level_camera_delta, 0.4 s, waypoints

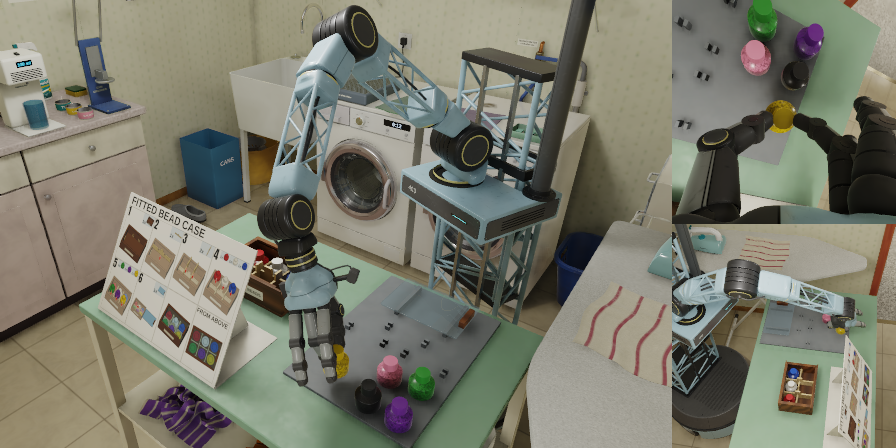R 3 744 785, 33 90 -28, -32 -17 -93, 24, tips 0 -26 176, 30 99 175, 0 22 178, -30 99 175. Camera 1670, 1 51 86, 100 -1 0

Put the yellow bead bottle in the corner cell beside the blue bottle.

R475475593498530500485t500508498i500495501m500490497r500498501
